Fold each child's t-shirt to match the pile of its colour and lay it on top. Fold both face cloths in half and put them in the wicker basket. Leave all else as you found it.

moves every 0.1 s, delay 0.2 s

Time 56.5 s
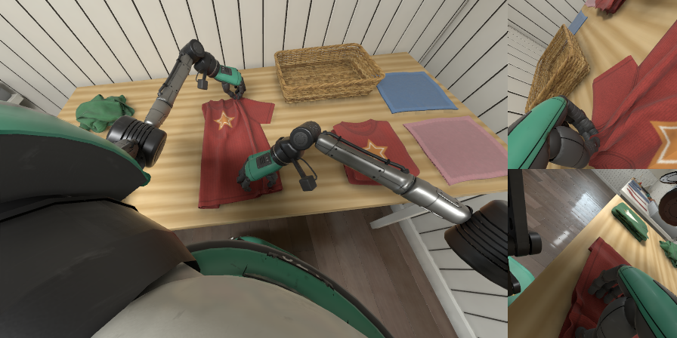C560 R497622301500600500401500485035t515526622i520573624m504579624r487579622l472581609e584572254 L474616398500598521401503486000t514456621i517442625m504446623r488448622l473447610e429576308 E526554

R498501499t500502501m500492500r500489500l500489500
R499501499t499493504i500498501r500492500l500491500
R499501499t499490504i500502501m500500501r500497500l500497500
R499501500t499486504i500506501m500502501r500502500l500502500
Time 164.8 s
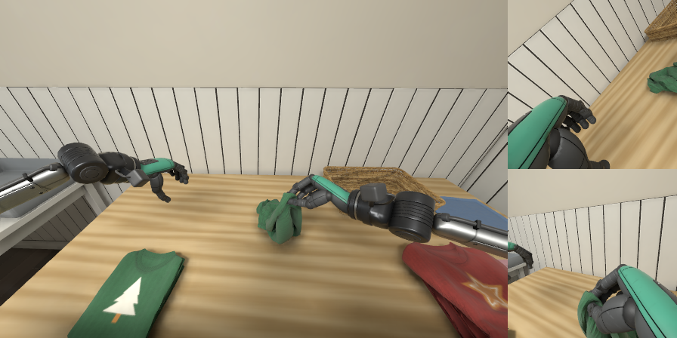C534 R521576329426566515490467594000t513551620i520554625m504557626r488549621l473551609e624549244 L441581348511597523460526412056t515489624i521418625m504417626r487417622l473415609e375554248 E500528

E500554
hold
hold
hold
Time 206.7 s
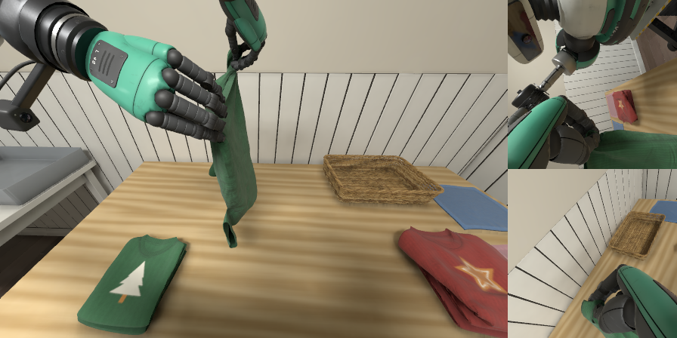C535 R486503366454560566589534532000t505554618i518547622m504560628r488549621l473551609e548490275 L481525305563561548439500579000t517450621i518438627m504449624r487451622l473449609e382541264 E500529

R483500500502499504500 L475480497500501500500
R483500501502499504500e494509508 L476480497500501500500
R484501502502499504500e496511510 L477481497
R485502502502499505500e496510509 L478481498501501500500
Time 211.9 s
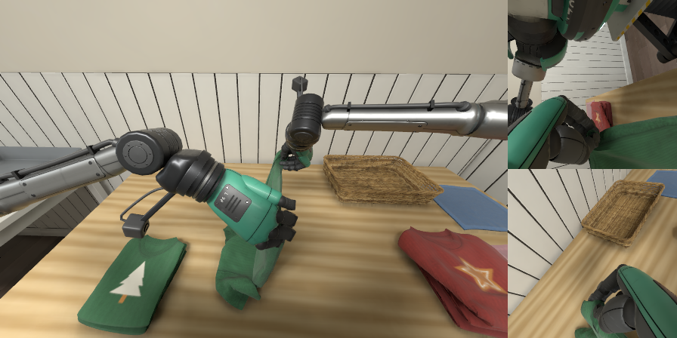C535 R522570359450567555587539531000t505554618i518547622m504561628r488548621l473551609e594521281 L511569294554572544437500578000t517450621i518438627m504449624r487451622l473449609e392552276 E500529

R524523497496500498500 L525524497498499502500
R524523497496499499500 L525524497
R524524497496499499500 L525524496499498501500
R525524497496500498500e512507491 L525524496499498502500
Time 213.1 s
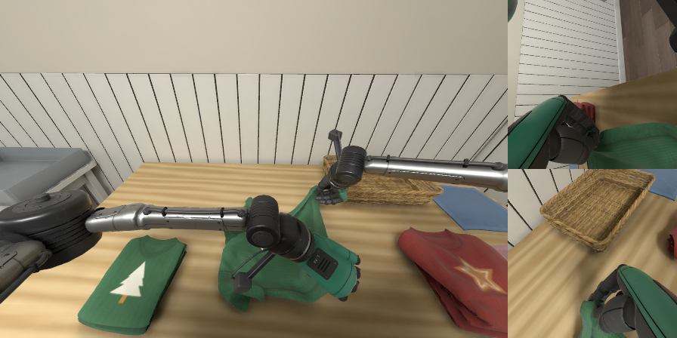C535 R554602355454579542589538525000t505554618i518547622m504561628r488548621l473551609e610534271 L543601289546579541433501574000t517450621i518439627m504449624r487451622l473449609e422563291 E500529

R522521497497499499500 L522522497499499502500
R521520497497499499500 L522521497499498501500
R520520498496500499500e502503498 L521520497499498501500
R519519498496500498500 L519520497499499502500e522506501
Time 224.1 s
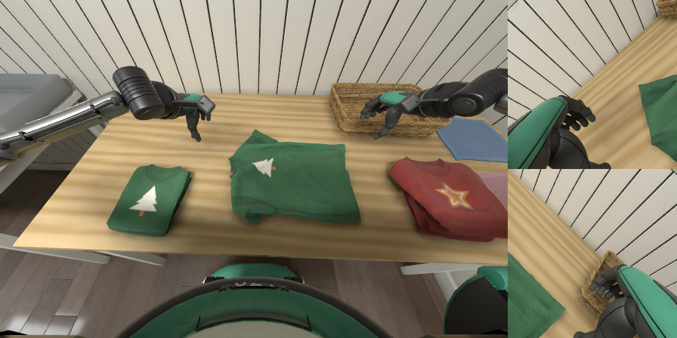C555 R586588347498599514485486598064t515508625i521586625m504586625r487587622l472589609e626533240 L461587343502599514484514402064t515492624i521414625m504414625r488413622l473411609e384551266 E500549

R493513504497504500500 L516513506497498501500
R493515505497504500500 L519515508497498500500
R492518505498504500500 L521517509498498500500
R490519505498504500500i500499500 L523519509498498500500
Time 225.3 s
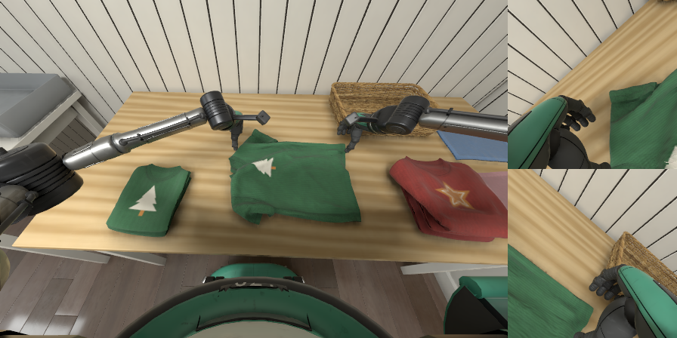C555 R576610352500600504502496600063t515508625i521586625m504586625r487587622l473587610e619532259 L486610353500600504492504400063t515492624i521414625m504414625r488414622l473412609e409564284 E500549

R498515501e495502509 L505515501
R499514500e496501507 L504515500
R500513499 L503513500
R500512499 L502512500
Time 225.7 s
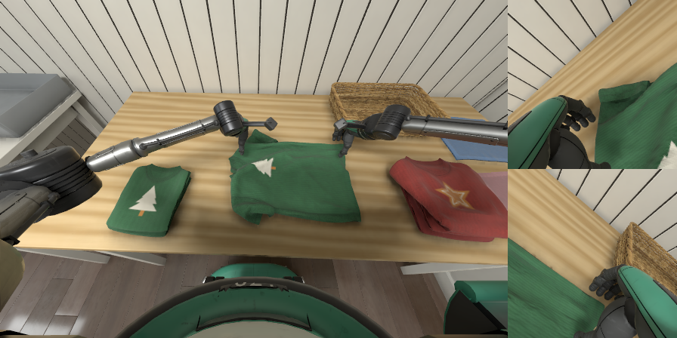C555 R575618353500600502506498600063t515508625i521586625m504586625r487587622l473586610e617533264 L490617353500600502494502400062t515492624i521415625m504414625r488414622l473412609e413567285 E500549

R500511500 L501511499
R500509500 L501510499
R500507500 L500507500
R500506500 L500505500
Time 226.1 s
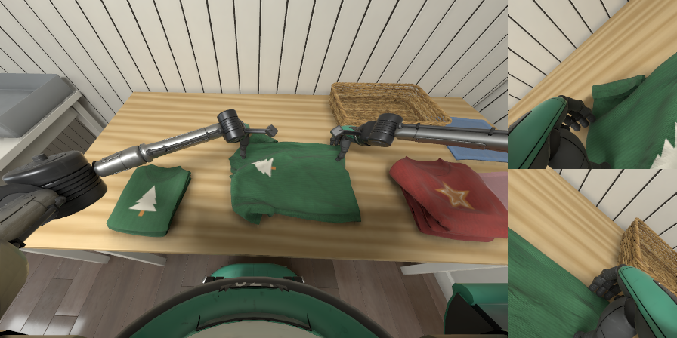C555 R575622353500600502506498600063t515508625i521586625m504586625r487587622l473586610e616535265 L490622353500600502494502400062t515492624i521415625m504414625r488414622l473412609e414569284 E500549

R500505499 L500505500e500498502
R500506499 L500504500e500498502
Lt500501500
R501506499
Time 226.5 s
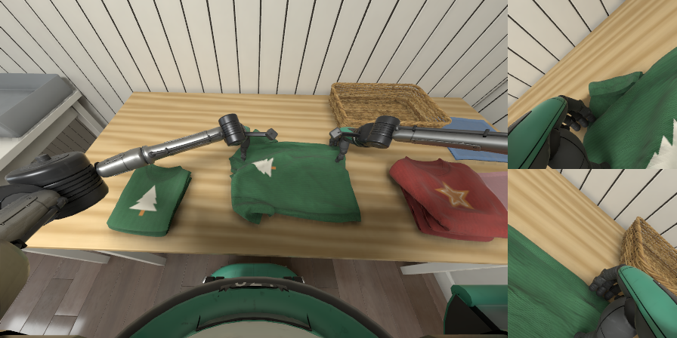C555 R575623353500600502506498600063t514508624i521586625m504585625r487587622l473586610e616535266 L490624354500600502494502400062t515492624i521415625m504414625r488414622l473412609e414568285 E500549

Rt502501500
hold
Rt502503500i500498500m500498500r500498500l500502499 L500502500t500498500i500502500m500502500r500502500l500502500
R501505499t501505500i500497500m500499500r500493500l500496499 Lt501493500i500504500r500506500l500506500
R501504499t501514500i500493500m500496500l500496499 L500502499t501485499i500508500m500504500r500506500
R501504499t502525497i500488499m500493499r500495500l499496499 L500502499t502474496i499513499m500507499r500505500l499504500
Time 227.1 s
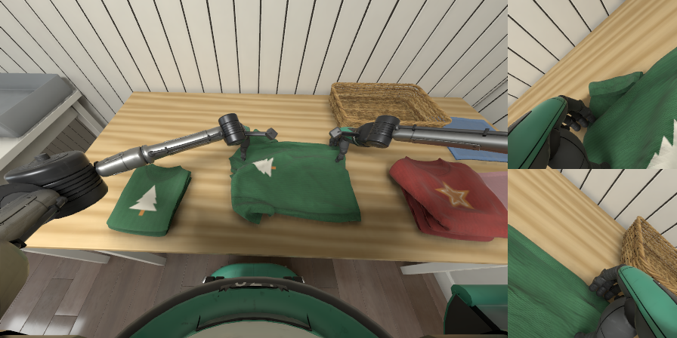C555 R575623353500600501506499600062t514508624i521584625m504585625r487584622l473585610e616535266 L490624354500600502494502400060t515491624i521416625m504416625r488416622l473415609e414568285 E500549

R501504499t503535494i500483498m500490499r500497500l499498499 L500502499t502470494i499517498m500510499r500505500l499504500
R501504498t503529493i500485498m500489499r500494500l500495500 L500502499t501480495m500510499r500507500l500507500
R500503498t501514496m500492499r500492500l500493500 L500501499t500493499r500508500l500508500
R500502497t500498501i500498500m500497500r500495500l500496500 L500500498t499505502i501500500m500502500r500504500l500504500
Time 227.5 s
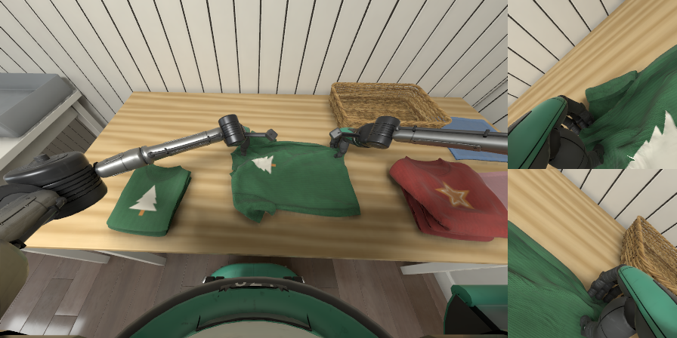C555 R575623352500600502506498600017t517539620i521568624m504575624r487578622l472579609e616535265 L490624353500600502494502400017t517461620i520432624m504426624r488424622l472422609e414569284 E500549

Rt498485505i500505501m500501501r500499500l500499500 L500500498t499514504i501495501m500499501r500500499l499500500
R500502497t498478506i500509502m500503502r500502500l500502500 L500500498t499518504i501492502m500497501r500497500l500497500
R500502497t499483504i500507502m500501502r500500499l500499500 L500500498t499513503i500495502m500500501r500499500l500499500
R501503497t499486502i500505501r500499500l500499500 Lt499509502r500501500l500501500
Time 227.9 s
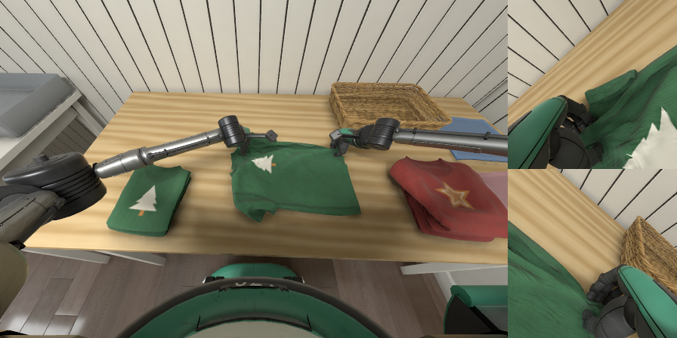C555 R575623352500600502506498600024t516532622i521569624m504572624r487574622l472576609e616535265 L490624352500600502494502400028t516472623i521430624m504427625r488427621l472425609e414569284 E500549

R501504497t500493501i500499500m500498500r500497500l500498500 L500502499t500502501i500502500r500503500l500503500
R500504497t500500501m500499500r500494500l500495500 L500502498t500497500r500506500l500506500
R500504496t500508499i500494499m500498499 Lt501489498i500506499m500502499r500506500l500506500
Rt502519496i500490498m500496499 L499502498t502481495i499510498m500505499
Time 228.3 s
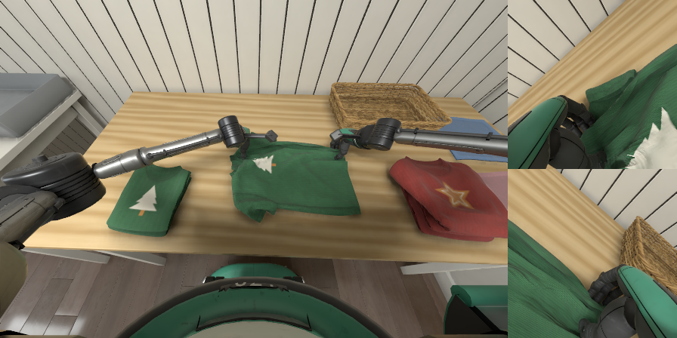C555 R575623351500600502506498600032t515525624i521572625m504572625r487571622l472573609e617535264 L490624351500600502494502400033t515476624i521429625m504428625r488429622l472427609e413569284 E500549

R501504497t503528490i499485496m500493498l500498500 Lt503473491i499515496m500507498
R501503498t503527489i499485496m500492498r500498500l500497500 L500501499t503475490i499515496m500508498r500502500l500502500
R500502498i500488497m500493499r500496500l500496500 L500501499t502482492i500512496m500507498r500504500l500504500
R500501497t502513494i500489497m500494499r500496500l500496500 L500500498t501486494m500506499r500504500l500504500
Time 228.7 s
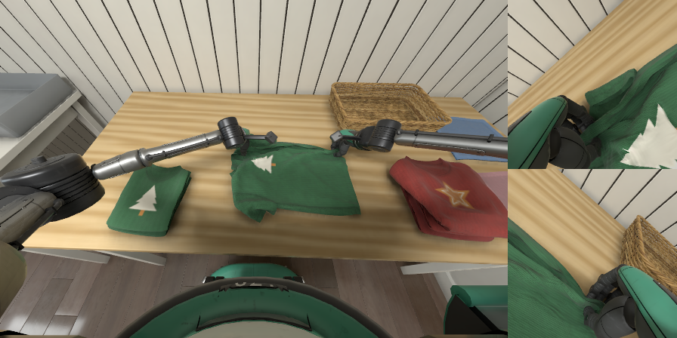C555 R575624350500600502506498600003t517546618i520562623m504565623r487567621l472569609e617536263 L490624350500600502494502400004t517456619i520439623m504435623r488434621l472432609e413569283 E500549

Rt502514493i500488496m500495499r500496500l500496500 L500500498t502485493i500513496m500505499r500504500l500504500
R500502497t501515493i499487496m500495499r500496500l500496500 Lt501484493i500514496m500505499r500503500l500503500
Rt501516493i499486496m500495499 L500501499t501483492i499515496m500505499r500503500l500503500
R501502497t502517492m501494499 L500501498t502481491i499516495m500506499r500503500
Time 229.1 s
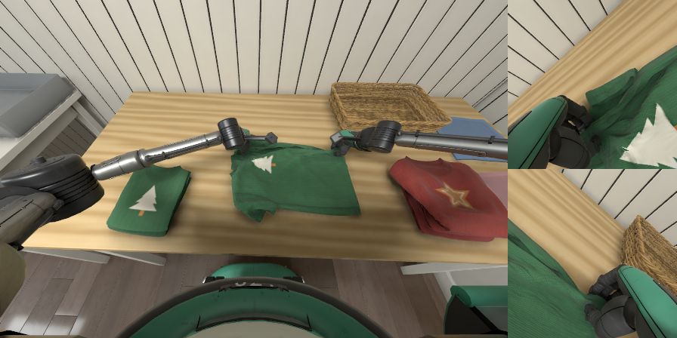C555 R575624350500600502506498600001t517546619i521562624m504562623r487562622l472564609e617536263 L490624350500600502494502400002t517455620i521438624m504438623r488439621l472437609e413569283 E500549

R501502497t502518491i500484495m501493498r500498500l500498500 L500501497t502480490i499517494m500507498l500503500
R501502497t502519490i500483494r500498500l500498500 Li500518494r500502500
R500503497m500493498r500498500l500498500 L500502498t502479489m501507498r500502500l500502500
R500503497i499483494m500492498 Lt502478489i499519493l500502500
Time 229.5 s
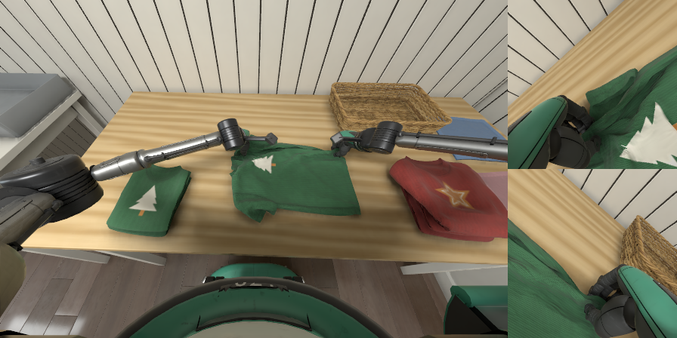C555 R575623349500600503506497600000t517547620i521562625m504562624r487559622l472561609e618536263 L490624349500600502494502400001t517455620i521438625m504440624r488442621l472440609e412569283 E500549

R500503497t502520490i499482494r500499500l500499500 L500502498r500502500
Rm500492497r500499500 Li499520493m500507497
Rt502521489r500498500l500498500 Lt502477488m500508497r500502500l500501500
Ri499481493m500491497 Ll500501500
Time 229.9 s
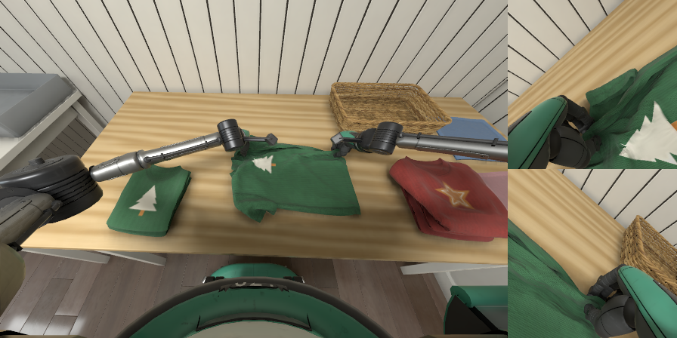C555 R575623349500600503506497600000t517546620i521562625m504561625r487558622l472560609e618536262 L490624349500600502494502400001t518455621i522439626m504440624r488444621l473442609e412569283 E500549

Lt501476487i498520492m500508497l500502500
Rt502522489r500499500 Lt501475487i497521492r500501500
Rt502522488
Ri499480492r500499500l500499500 Lm500508497
Rt502522488m501491496r500499500 L500502500499500501500r500501500l500501500
Li500522491m501509496
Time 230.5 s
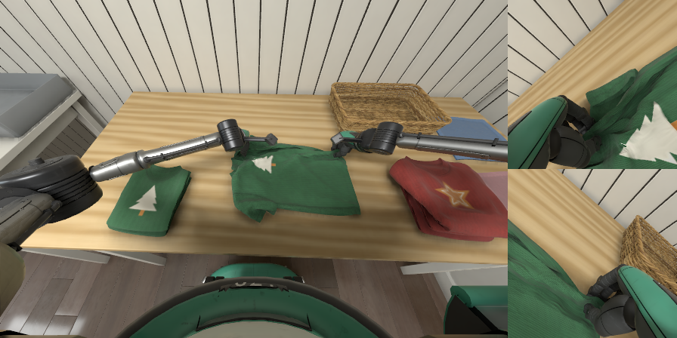C555 R575623349500600503506497600000t518547621i522562625m503560625r487556622l472558609e618536262 L490624349500600502494502400000t517455622i520439626m504441625r488446621l473444609e412569283 E500549

Lt503475486
hold
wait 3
R500500497 L499499499
R499497495 L499496497
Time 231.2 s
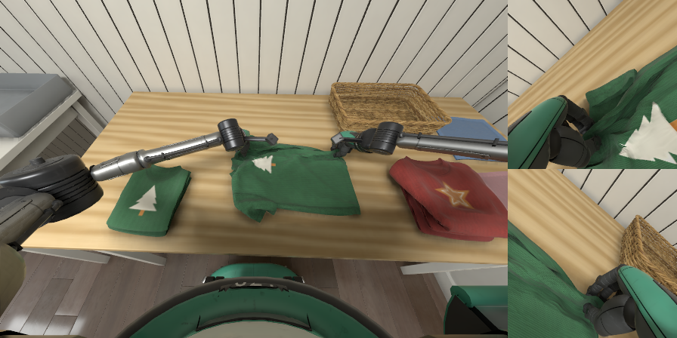C555 R575623349500600503506497600000t519547621i523561625m504559625r487555622l472557609e618536262 L490624349500600502494502400000t517455622i519439626m505442625r488446621l473445609e412569283 E500549

R499493495t500523488 L499492496
R500489495i496480492r500499500l500499500 L500488494
R500488493 L500487493
R500488493i497479492 L500486493
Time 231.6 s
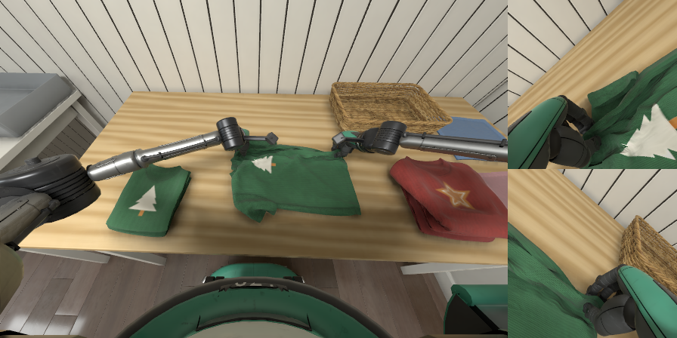C555 R575621346500600502506498600000t519547621i523562626m504558624r487555622l472557609e619535259 L490621346500600502494501400000t517455622i519439626m505442625r488446621l473445609e411568283 E500549

R500487492m501492497 L499486492
R500486491i499478492 L499485490
R500485488t502523487 L499484488
R500484486r500499500l501499500 L499482485
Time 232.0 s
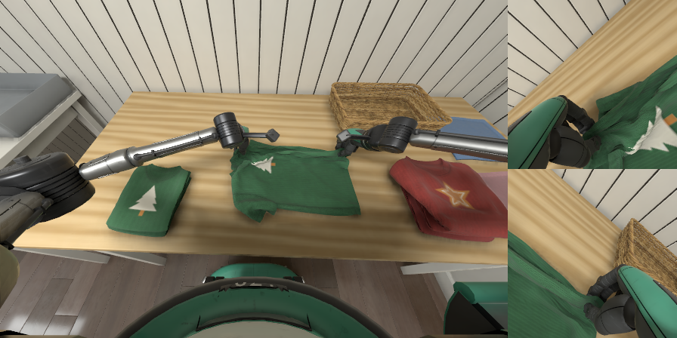C555 R575615343500600502506498600000t518547621i522562626m504558625r487554622l472556609e621534255 L489615343500600502494502400000t517455622i519439626m505442625r488446621l473445609e409567282 E500549

R500482485i498478491 L499481483e493492499
R500481484 L499481482e493492500
R500482482500500500500m501492496 L498480481e493493499
R500482482 L498480480
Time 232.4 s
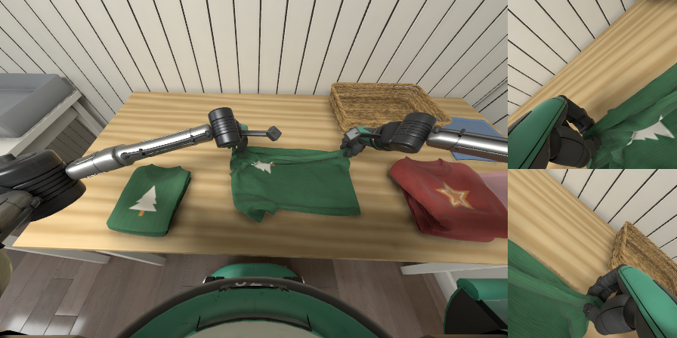C555 R575608336500600502506498600000t518547621i522562626m504558625r487553622l473555609e624534247 L489607336500600502494502400000t517455622i519439626m505442625r488446621l473445609e406564282 E500549

R500481482 L498480480
R500482482 L498481480
R500483483 L498481481
R500484484 L498482482
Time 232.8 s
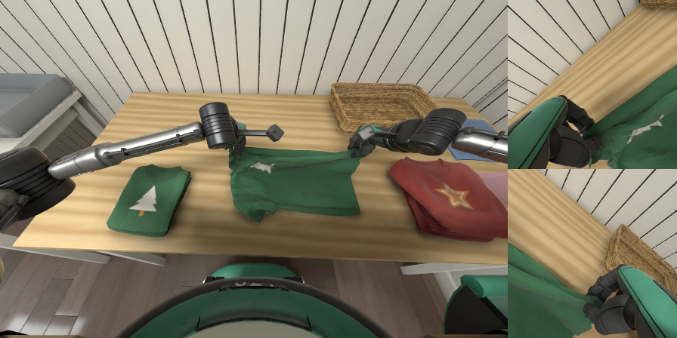C555 R575600328500600502506498600000t518547621i522562626m505558625r487553622l473555609e626535237 L488598327500600502494502400000t517455622i519439626m505442625r488446621l473445609e403562281 E500549

R500485485 L498484484
R500487486 L498485485
R500489489 L499488487
R500491491 L499490490
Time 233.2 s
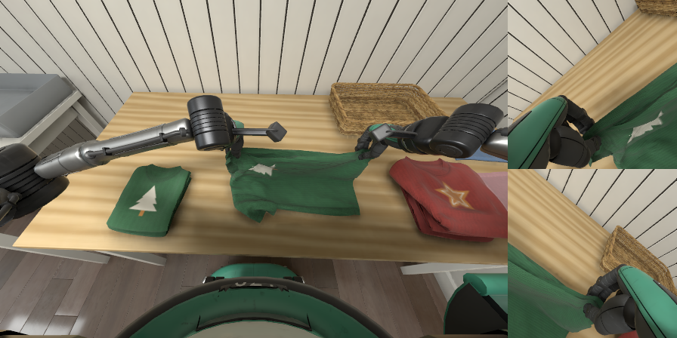C555 R575594321500600502506498600000t518547621i522562626m505558625r487553622l473555609e627537229 L487591320500600502494502400000t517455622i519439626m505442625r488446621l473445609e402561281 E500549

R500495495
L500498499
L500500500
hold
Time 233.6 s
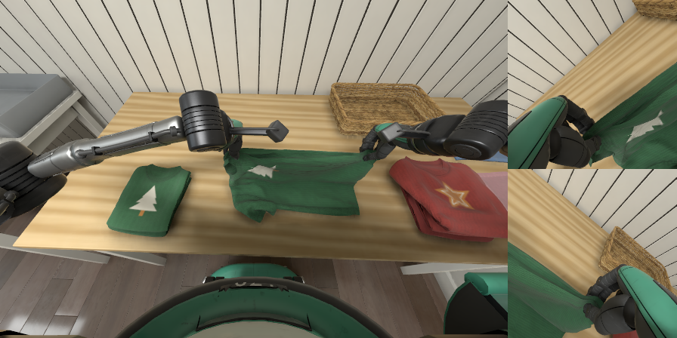C555 R575591319500600502506498600000t518547621i522562626m505558625r487553622l473555609e627538227 L487588317500600502494502400000t517455622i519439626m505442625r488446621l473445609e402560281 E500549

hold
hold
hold
hold
hold
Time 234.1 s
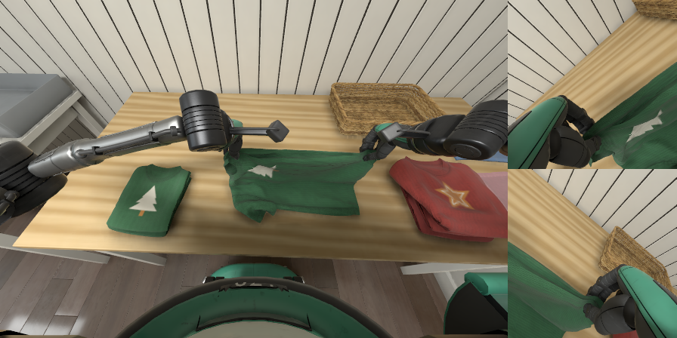C555 R575592319500600502506498600000t518547621i522562626m505558625r487553622l473555609e627537227 L487589317499600501494501400000t517455622i519439626m505442625r488446621l473445609e402560281 E500549

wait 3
R500502502 L500502503
R500504505 L500504506
R501506507 L500507508
R500507509 L501508509e499499500
R500508510 L501509511e500499501
R501509510 L500509513
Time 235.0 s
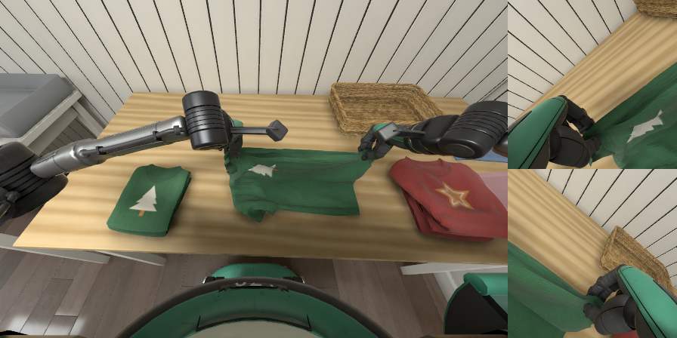C555 R575594321500600502506498600000t518547621i522562626m505558625r487553622l473555609e627537230 L487591320499600501494501400000t517455622i519439626m505442625r488446621l473445609e402560281 E500549

R501511511 L500511513
R500511512 L501511513
R501511512 L501512514
R501510513 L500512514
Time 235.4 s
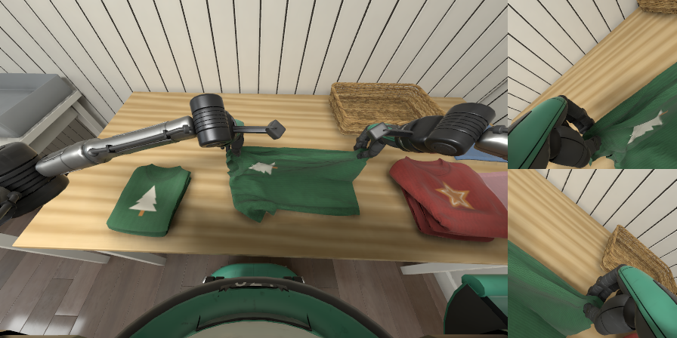C555 R575598326500600502506498600000t518547621i522562626m505558625r487553622l473555609e626536236 L487595326499600501494501400000t517455622i519439626m505442625r488446621l473445609e403561281 E500549

R500510513 L501512514
R500511512 L501511514
R501511511 L500511513
R501510511 L500511512
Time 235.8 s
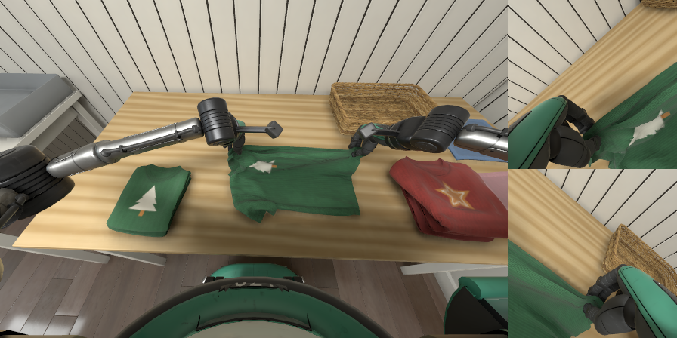C555 R575603332500600502506498600000t518547621i522562626m505558625r487553622l473555609e625535242 L488601332499600501494501400000t517455622i519439626m505442625r488446621l473445609e405563282 E500549

R500510510 L500511511
R500510510 L501510511
R501510510e496496514 L501510512
R501510510 L501511512
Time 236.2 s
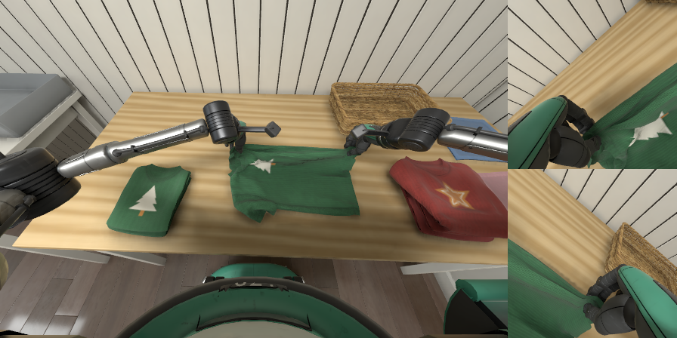C555 R576607337500600502506498600000t518547621i522562626m505558625r487553622l473555609e624535247 L488606337499600501494501400000t517455622i519439626m505442625r488446621l473445609e406564282 E500549

R500509511 L500512512
R500511511 L500512513e504500502
R501511511 L501512512
R501511510 L501511512
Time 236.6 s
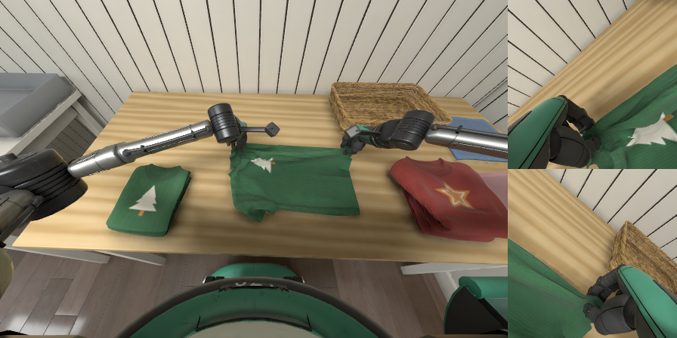C555 R576612341500600502506498600000t518547621i522562626m505558625r487553622l473555609e622533253 L488611342499600501494501400000t517455622i519439626m505442625r488446621l473445609e408565283 E500549

R500510510 L500511512
R500509510 L500510511
R500509509 L500510510
R500509508 L500510510
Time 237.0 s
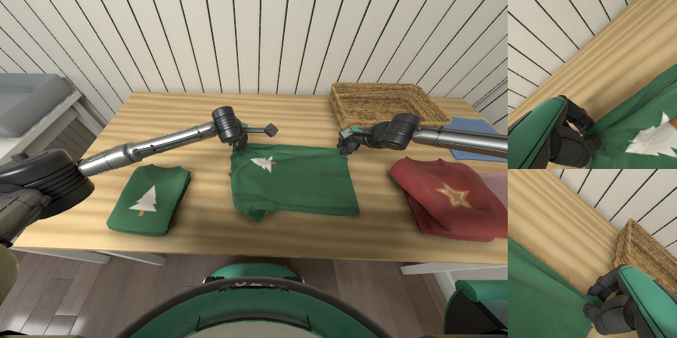C555 R576616346500600502506498600000t518547621i522562626m505558625r487553622l473555609e620534258 L489616348499600501494501400000t517455622i519439626m505442625r488446621l473445609e410566283 E500549

R501508508 L500509509
R501508507 L501508507
R500506506 L501506506
R500504505 L500505506
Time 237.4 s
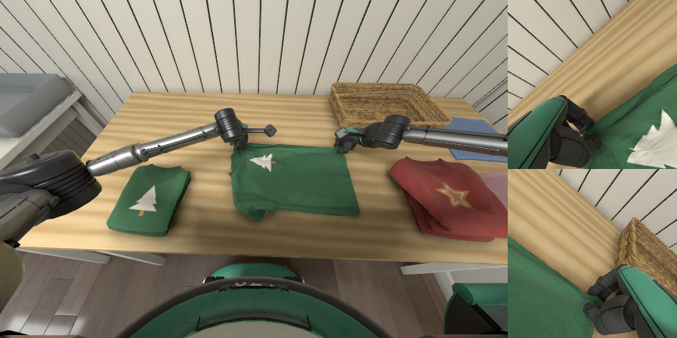C555 R577621350500600502506498600000t518547621i522562626m505558625r487553622l473555609e618535262 L489620352499600501494501400000t517455622i519439626m505442625r488446621l473445609e413568284 E500549

hold
R500501500
hold
L500500500
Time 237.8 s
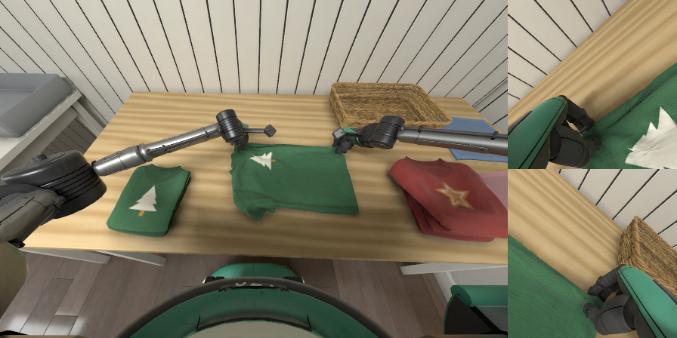C555 R577622352500600502506498600000t518547621i522562626m505558625r487553622l473555609e617535263 L489622354500600501494501400000t517455622i519439626m505442625r488446621l473445609e414568284 E500549

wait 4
Rt501521489i498479492m500492497 Lt501481491i501518493m500506497
R501500501t499509496i499486496m500495499r500502500l500502500 Lt500488495i501515495m500504498
Rt498493502i499495498m500501500r500506500l500506500 L500500501t500490496i501513496
R500500501t497487503i500499499m500503500r500507500l500506500 Lt499498499i501509497m500502499r500497500l500497500
R500499501t497484503i499501499m500505500r500507500l500507500 L500499502t498509502i501501499m500497500r500492500l500493500
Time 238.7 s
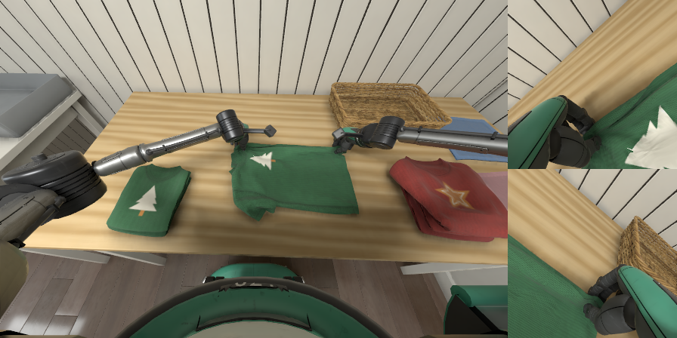C555 R577622352500600502506498600000t518546622i522561626m504557625r487554622l473556609e617535263 L489622354500600501494501400000t517456622i520439626m504441625r488446621l473445609e414568284 E500549

R500499502t497486501i500504500m500506500r500505500l500505500 Lt498513502i500498499m500496500r500492500l499491500
Rt499493500i500504500r500504500l500505500 L500499502t498513502i500496500m500495501r500493500l500492500
R500500502t500497500i500504500m500504500r500504500l500505500 Lt499511501i500494500m500495500r500494500l500493500
R500499502t501498500i500505500m500504500r500505500l500505500 L500499501t499505500m500496500r500495500
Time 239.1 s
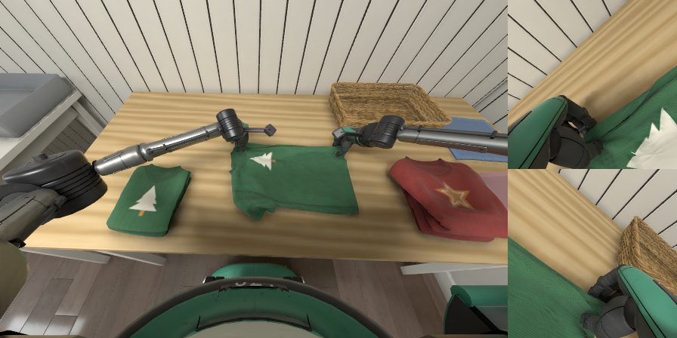C555 R577622353500600502506498600019t514529624i521562625m504563625r487562621l473564609e617535264 L489622355499600501494501400012t516466624i521439625m504438625r488439621l472437609e414568285 E500549

Rt501497500i500505500m500504500r500505500l500504500 L500500502t500504500i500495500m500495500r500495500l500495500
R500499501t500496500i500505500m500504500r500505500l500505500 Lt500503500i500496500r500496500l500496500
R500499501t500496500i500504500m500504500r500504500l500504500 L500499501t500505500i500495500m500495500r500495500l500495500
R500499501t500495500i500504500m500504500r500504500l500505500 Li500496500m500496500r500496500l500496500
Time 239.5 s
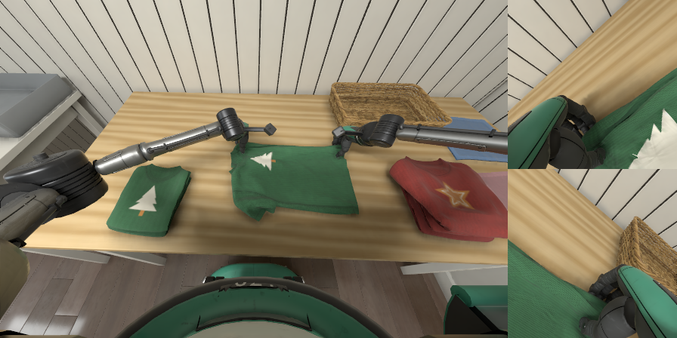C555 R577622353500600502506498600027t515526624i521568625m504568625r487568622l473570609e617535264 L489622356499600501494501400026t515474624i521433625m504433625r488433621l473430609e415568285 E500549

Rt500495500i500504500m500504500r500504500l500504500 Lt500505500i500495500m500495500r500495500l500495500
L500499500
Rr500502500
hold
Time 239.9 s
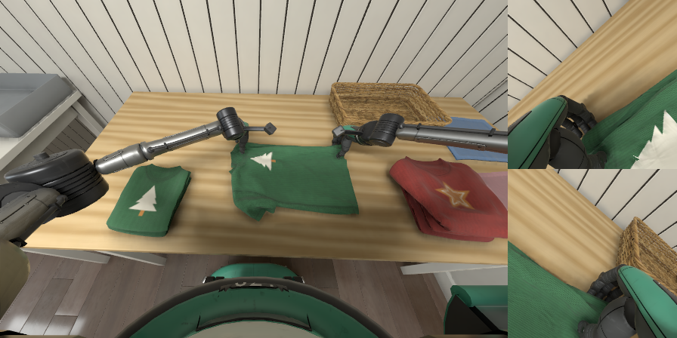C555 R577622354500600502506498600038t515521624i521573625m504573625r487573622l473576609e617535264 L489622356499600501494501400037t515479624i521427625m504427625r488427621l473424609e415568285 E500549

hold
R500498500t500499500i500501500m500501500r500501500l500501500 L500498500t500501500i500499500m500499500r500499500l500499500
R500494500 L500495500
R500489500t500498500i500502500m500502500r500502500l500502500 L500490500t500502500i500498500m500498500r500498500l500498500
R500485500 L500485499
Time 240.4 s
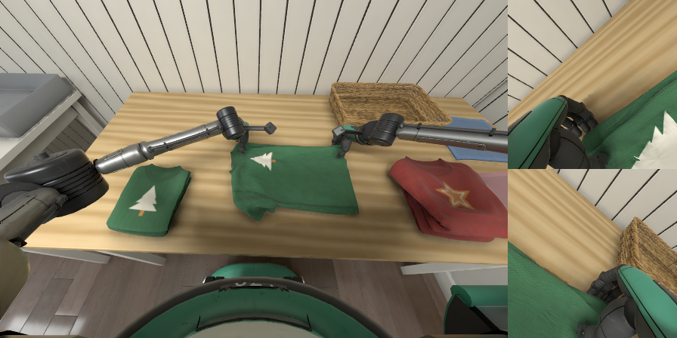C555 R577621354500600502506498600041t515519624i521574625m504574625r487575622l473577609e617535264 L489620356500600501494501400040t515481624i521425625m504425625r488425621l473423609e415568285 E500549

R500482500t500498500i500502500m500502500r500502500l500502500 L500482499t500502500i500498500m500498500r500498500e497491503
R500481499 L500481499l500499500
R500483499t500498500i500502500m500502500r500502500l500502500 L500483499t500502500r500498500l500498500
R500487499i500501500r500501500 L500486499i500499500m500499500
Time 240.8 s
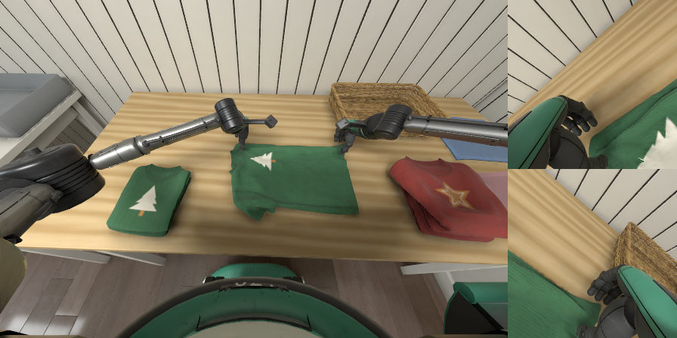C555 R577614353500600502506498600045t515517624i521577625m504577625r487577622l473579609e618533262 L489614356499600502494502400044t515482624i521423625m504423625r488423621l473421609e413565286 E500549

R500490497t500498500i500502500m500502500r500502500l500502500 L500490497t501502500i500498500m500498500r500498500l500498500
R500493494 L499493494
R500495489t500498500i500502500m500502500r500502500l500502500 L499495489t500503500i500498500m500498500r500498500l500498500
R499496483 L499496483t500502500
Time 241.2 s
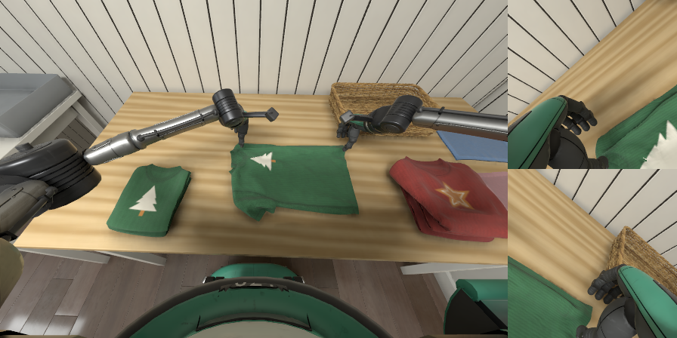C555 R577609352500600502506498600049t515515624i521578625m504579625r487579622l473581609e619532259 L489609354499600502494502400048t515484624i521422625m504421625r488421621l473419609e412563286 E500549

R500496477t501498500i500502500m500502500r500502500l500502500 L498497478t500503500i500498500m500498500r500498500l500498500
R500496472 L498497474
R500497469t500497500i500502500m500502500r500502500l500502500 L498497471t500502500i500497500m500498500r500498500l500498500e487499493
R500497468t500498500 L497497468
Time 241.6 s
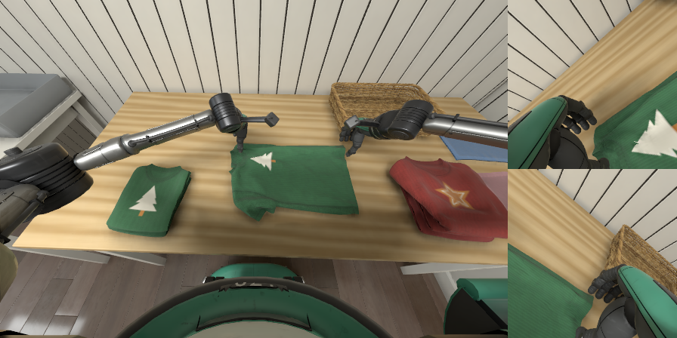C555 R577608343500600502506498600052t515513624i521580625m504581625r487581622l473583609e623533251 L488608346500600502494502400053t515487624i521420625m504419625r488419621l473417609e408564284 E500549

R500498467t500497500i500502500m500502500r500502500l500502500 L497498467t500502500m500498500r500498500l500498500
R499498467 L497499468r500498500
R500498468t500498500i500503500m500502500r500503500l500502500 L498498470t500503500i499498500m500498500r500497500l500498500
R500498471m500502500 L498498472t500502500m500498500r500498500
